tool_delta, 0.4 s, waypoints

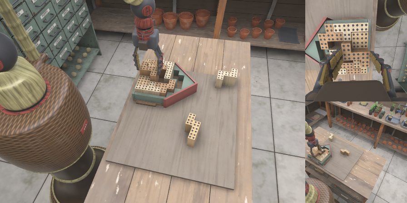R -56 659 704, 0 100 0, -97 0 24, 80. Base. Camera 1646, -5 78 62, 100 6 0

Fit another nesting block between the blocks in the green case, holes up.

R500500534500500501510 B500500500
